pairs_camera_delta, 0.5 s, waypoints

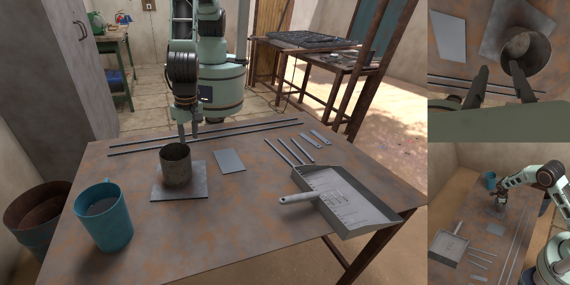R -80 -6 670, 0 82 57, -76 37 -54, 37. Camera 519, 0 -82 -57

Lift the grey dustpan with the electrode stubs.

position x=+11 y=-2 z=-7 rotation rx=-0.3 ry=-1.7 rz=-1.4 grip=+3
